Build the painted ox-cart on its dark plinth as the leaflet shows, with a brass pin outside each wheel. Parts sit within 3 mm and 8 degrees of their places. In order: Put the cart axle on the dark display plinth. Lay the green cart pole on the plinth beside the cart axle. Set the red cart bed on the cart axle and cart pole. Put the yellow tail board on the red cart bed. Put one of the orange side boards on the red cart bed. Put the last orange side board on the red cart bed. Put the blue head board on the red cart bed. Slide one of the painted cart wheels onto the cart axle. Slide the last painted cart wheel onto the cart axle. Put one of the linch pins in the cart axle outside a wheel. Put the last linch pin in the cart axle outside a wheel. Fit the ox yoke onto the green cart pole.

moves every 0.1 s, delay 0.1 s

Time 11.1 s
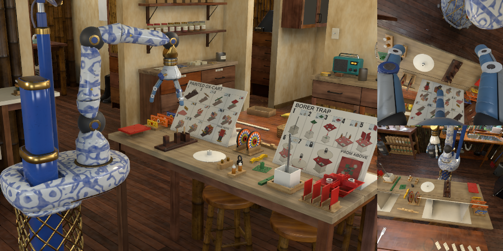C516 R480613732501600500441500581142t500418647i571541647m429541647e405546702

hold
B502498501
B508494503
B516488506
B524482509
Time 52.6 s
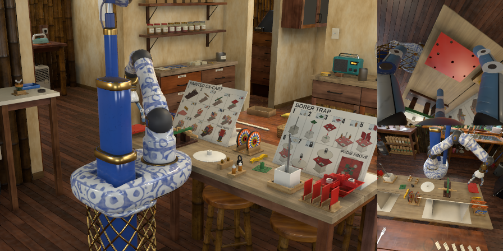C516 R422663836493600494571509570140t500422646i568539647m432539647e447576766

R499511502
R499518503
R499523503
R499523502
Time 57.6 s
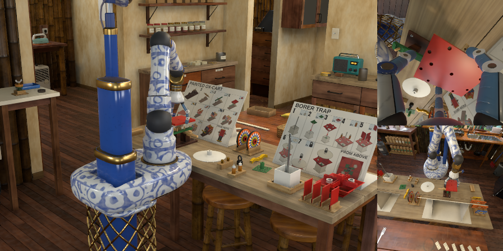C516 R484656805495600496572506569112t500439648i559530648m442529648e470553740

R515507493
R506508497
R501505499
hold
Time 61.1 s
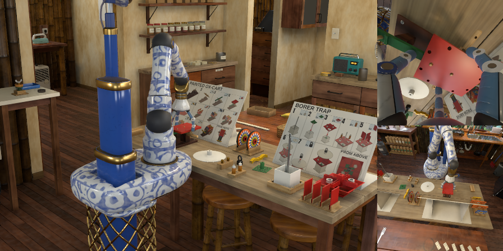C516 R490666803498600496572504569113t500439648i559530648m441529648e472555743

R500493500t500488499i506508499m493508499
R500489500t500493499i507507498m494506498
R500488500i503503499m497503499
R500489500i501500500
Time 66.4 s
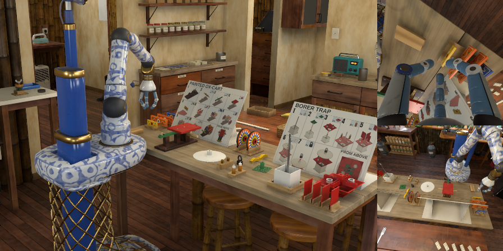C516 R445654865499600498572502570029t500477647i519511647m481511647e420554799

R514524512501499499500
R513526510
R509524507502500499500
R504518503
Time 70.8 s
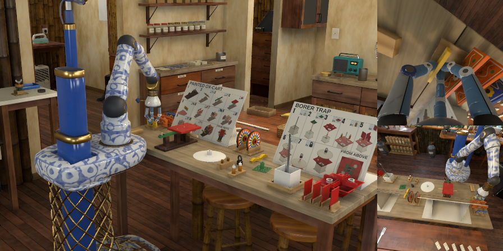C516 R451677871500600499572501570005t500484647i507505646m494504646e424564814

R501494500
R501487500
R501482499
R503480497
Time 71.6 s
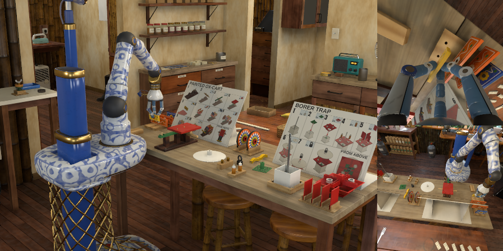C516 R456666866500600500572500570005t500484647i507505646m494504646e425559807

R544483462
R545483461
R544485461
R544486461
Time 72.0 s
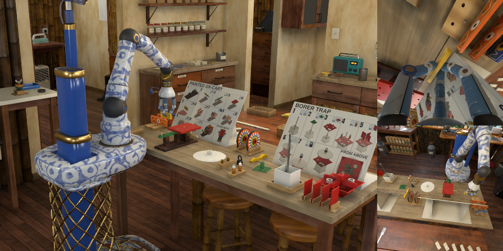C516 R473659850500600500572500570005t500484647i507505646m494504646e430554797

R545486461500500500500
R544487462
R542489463
R537493468
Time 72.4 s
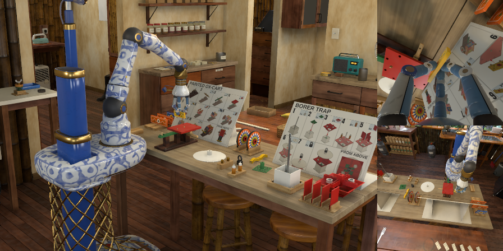C516 R492654833499600500572500570005t500484647i507505646m494504646e435553790

R530498474
R523503480
R512507489
R505508496e502503506
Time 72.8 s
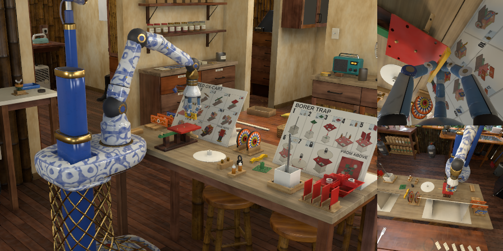C516 R505652821499600500572500570005t500484647i507505646m494504646e441554789

hold
R500502500
hold
hold
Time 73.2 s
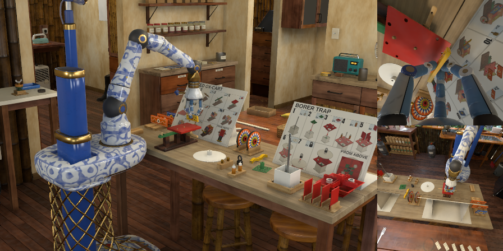C516 R507655820500600500572500570005t500484647i507505646m494504646e441555790

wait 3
R500500500
R501501500498500501500
R502502499497500502500
R503503499496501503500
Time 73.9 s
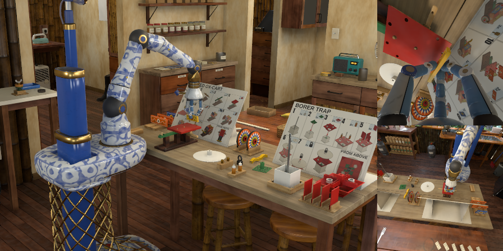C516 R507655820499600498572502570005t500484647i507505646m494504646e442555791

R503504499496501503500
R502505500497500502500
R500505500
R500504500
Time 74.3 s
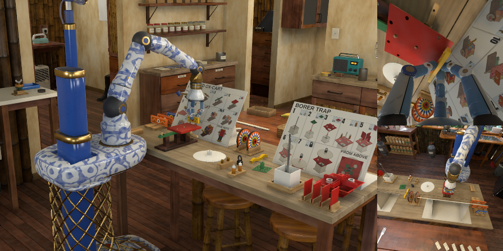C516 R508657820495600493572508569005t500484647i507505646m494504646e444558794

R500504500
R500505500
R500504500
R500503500
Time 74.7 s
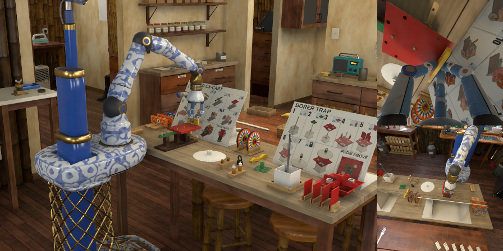C516 R508659820495600493572508569005t500484647i507505646m494504646e445558795

hold
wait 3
Rt500503499i497498499m503498499
R500499500t500500501i499500500m501500500
Rt500499500i501500500m499500500
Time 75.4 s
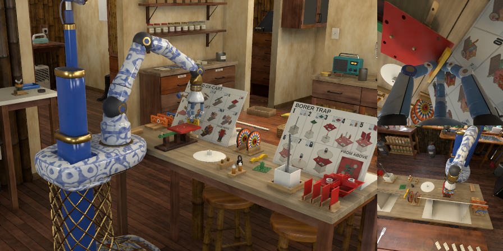C516 R508659820495600493572508569006t500484647i507505646m494505646e445559795

Rt500498499i502501499m499501499
Rt500498499i502501499m498501499
Rt500497500i503501500m497501500
Rt500493500i510505501m489506501
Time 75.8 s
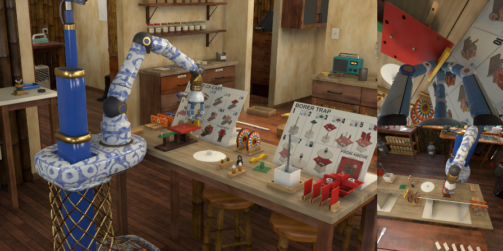C516 R508659820495600493572508569010t500481647i509506645m492506646e445559795

Rt500495500m489505501
Rt500498500
Ri504502500m495502500
R500499500t500501500i502501500
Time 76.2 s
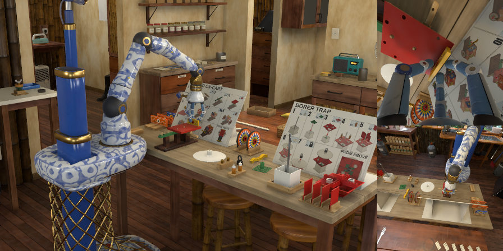C516 R508659820495600493572508569028t500476647i518511646m482511647e445559795

R500493500
R500487500
R500481500
R498478501
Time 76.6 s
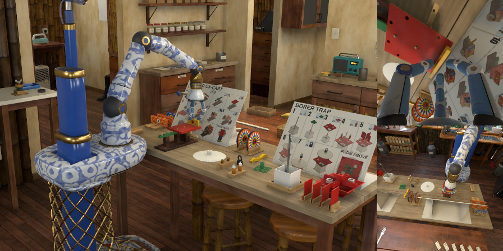C516 R508656820495600493572508569029t500477647i519511646m480511646e445558794

R492483508
R485492518
R476499530501500500500
R467503540502500499500
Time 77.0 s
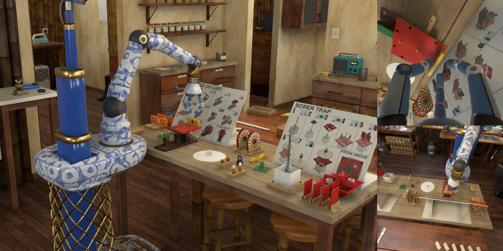C516 R503650825496600494572508569029t500477647i519511646m480511646e441556793

R461506546
R460508547501500499500
R460509548502499499500
R460510548
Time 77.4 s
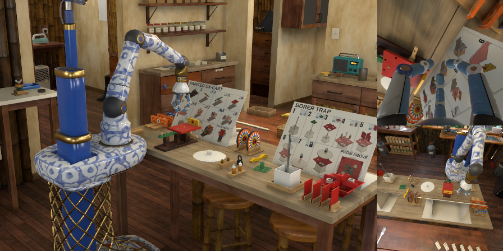C516 R487653845497600495572505569029t500477647i519511646m480512646e435556797

R459510549502500499500
R460511547502500499500
R462512545
R466513541502499500500
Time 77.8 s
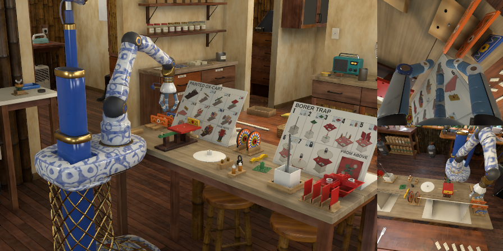C516 R470657866499600497572503570029t500477647i519511646m480512646e431559806

R473514533
R480515523502500499500
R489514513
R496511505e496504506
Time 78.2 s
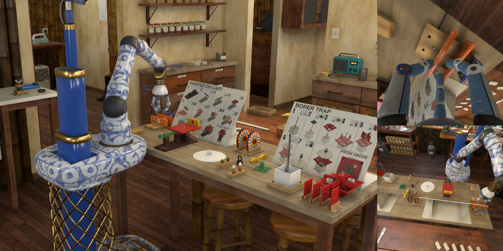C516 R460664879500600499571501570029t500477647i519511646m480512646e428565814

R500506501
hold
hold
hold
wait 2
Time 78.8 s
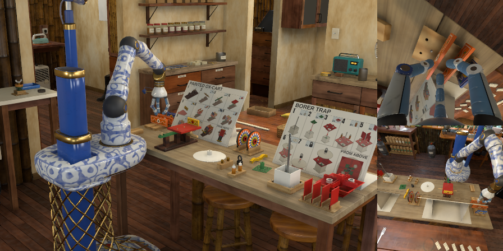C516 R459666880500600499571501570029t500477647i519511646m480512646e427566816

hold
R500504499501500500500
R501509499
R501514500
R501516500
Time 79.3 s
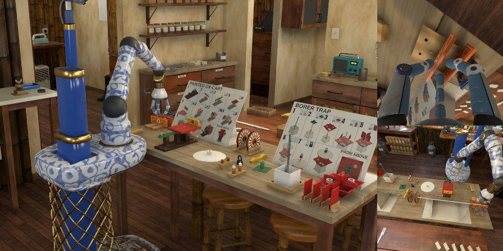C516 R460668880500600500571500570029t500477647i519511646m480511646e427566816

R500514499
R500509499
R500504500
hold
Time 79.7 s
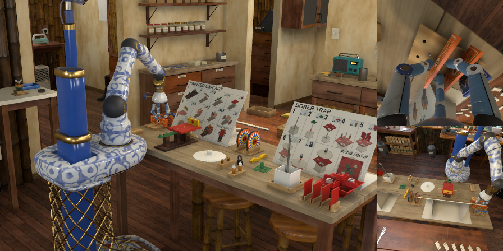C516 R460674880500600500571500570029t500477647i519511646m480512646e428568818

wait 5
R500501500t500506500i496498500m504498500
hold
R500501500t500506500i496498500m504498500
Rt500506500i496498500m504497500
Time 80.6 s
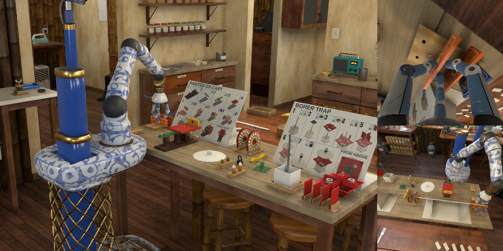C516 R460674880500600500571500570022t500482647i516510646m483510646e428568819

Rt500506500i496498500m504497500
Rt500506500i496498500m504497500
Rt500501499i496497500m505497500
Rt500500499i496497500m505497500
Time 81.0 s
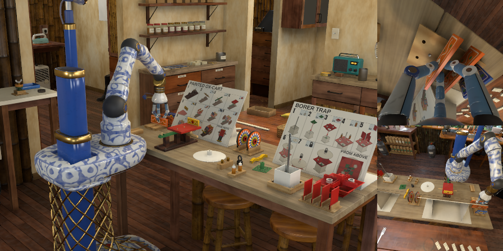C516 R460674880500600500571500570013t500487648i513509647m486508647e428568819

Ri495496500m506496499
Ri500499499m506496499
Rm506496499
Ri499499499m502498499
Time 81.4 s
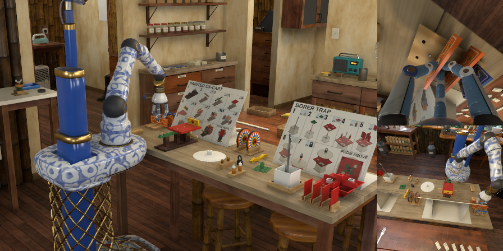C516 R460674880500600500571500570009t500485647i510507647m492506648e428568819

Rt500506498i493495498m504496497
Rt500508496i491494496m506495495
hold
Ri495496497m505495496
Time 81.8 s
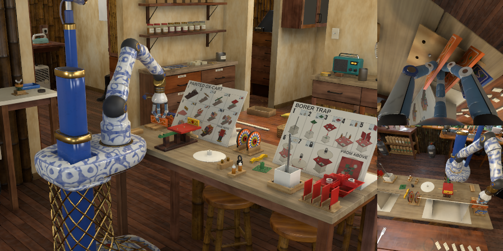C516 R460674880500600500571500570005t500486647i507506646m494505647e428568819

Rt500507497i496495498
Rm505494497
R500499500
R500494500
R500488500i495496496m506495496
R500483499500497500500
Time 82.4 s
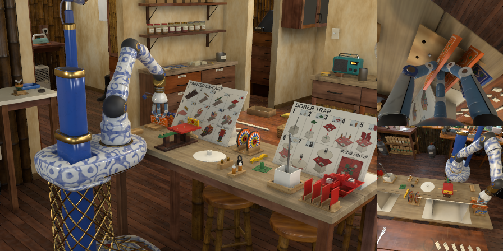C516 R460673880500600500571500570005t500485647i507505646m493505647e428568818

R501480497500493500500
R505481488499488500500
R510483478500482500500
R515483466500475500500
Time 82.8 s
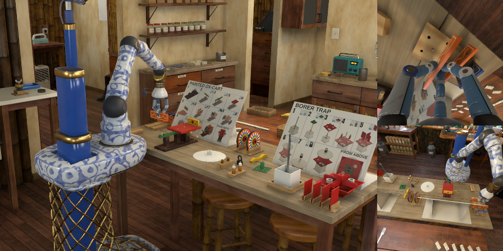C516 R461666877500600500564500577005t500485647i507505646m494505646e428564814

R519482456500470500500
R521482450499467500500
R522483449499466500500
R523484449499466500500
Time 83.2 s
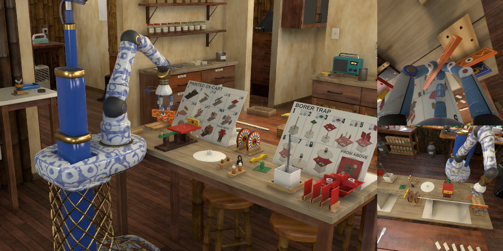C516 R468658860500600501527499596005t500485647i507505646m494505646e430556799

R523484447499466500500
R523485447499465500500
R522487450499466500500
R520490455499469500500
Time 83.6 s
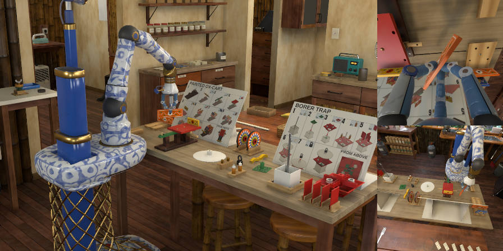C516 R477652838501600501476499597005t500485647i507505646m494505646e430550784

R517494461499473500500
R513499470499477500500
R509504479499482500500
R505506489499489500500
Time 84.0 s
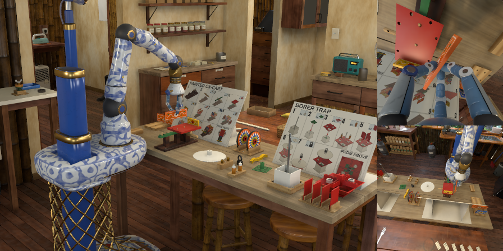C516 R484649821500600501439499579005t500485647i507505646m494505646e428548776

R502507495499494500500
R500505499
hold
hold
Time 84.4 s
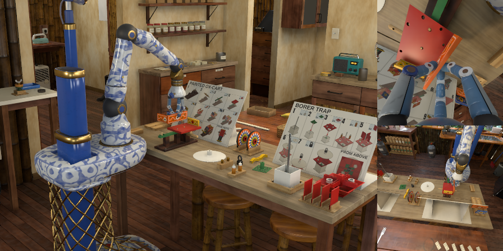C516 R485652818500600500430500572005t500485647i507505646m494505646e429548776

hold
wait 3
R501500500
R501501500499499499500
R502502499498499498500
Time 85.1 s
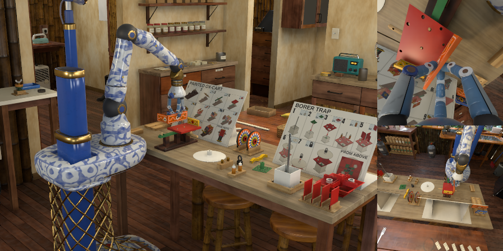C516 R486652818500600500430500572005t500485647i507505646m494505646e429548776

R502504499497500498500
R502505499497500498500
R502505500498500498500
R501504500499500498500
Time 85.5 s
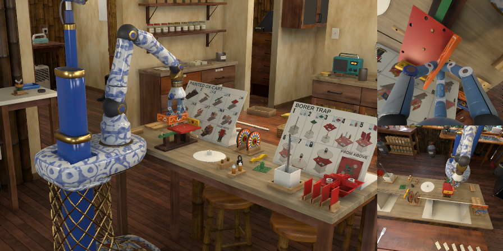C516 R487654817503600496430505571005t500485647i507505646m494505646e430548777

R500505499499500499500
R500505499
R500505500
R500504500
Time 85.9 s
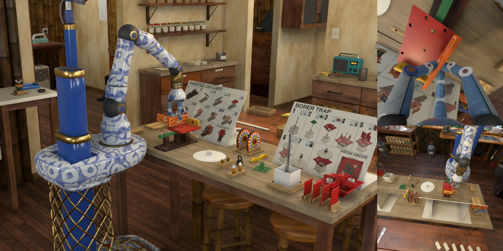C516 R487656817504600495430507571005t500485647i507505646m494505646e431549778

hold
R500501500
hold
hold
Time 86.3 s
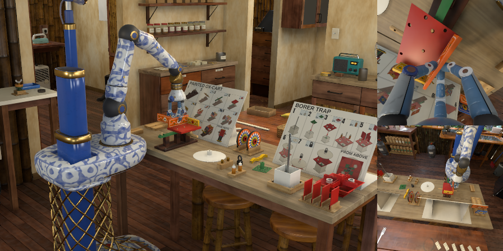C516 R487657817504600495430507571005t500485647i507505646m494505646e431549779

hold
Rt500504498i497498498m503498498
R500499500t500501500i499500500m501500500
Rt500499500i501500500m499500500
Rt500498500i502500500m498500500
Rt500498500i502501500m498501500
Rt500497500i503501500m497501500
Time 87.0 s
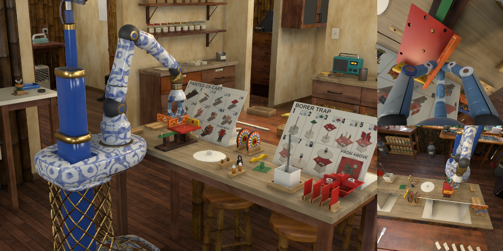C516 R487657817504600495430507571009t500483648i508506646m492506647e431549779

Rt500493499i509504500m490505500
Ri510505500m489505500
Rt500497499
hold
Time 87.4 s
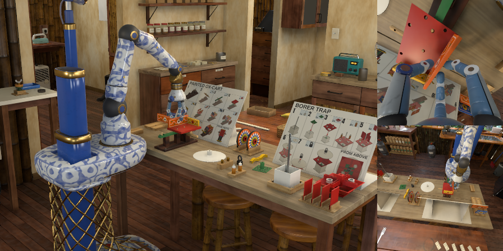C516 R487657817504600495430507571025t500477647i517510646m483510646e431549779

R500499500i502501501
R500493500
R500487500
R499481500500502500500
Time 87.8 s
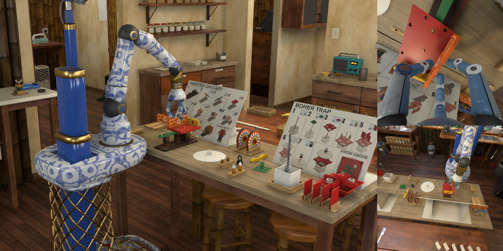C516 R487655817504600495430507571030t500477646i520512647m481512647e431549778

R499478502501505500500
R495484510501511500500
R491493520501516500500
R484502534501523500500
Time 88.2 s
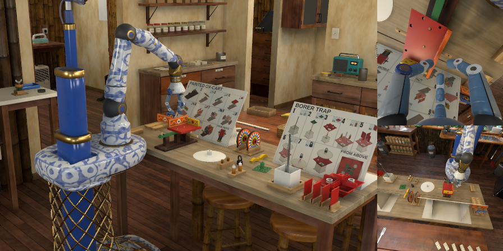C516 R485648820504600496439506579030t500477646i520512647m481512647e428548776

R478507545502530500500
R474510552502533500500
R473511556502535500500e501510533
R473513556502535500500
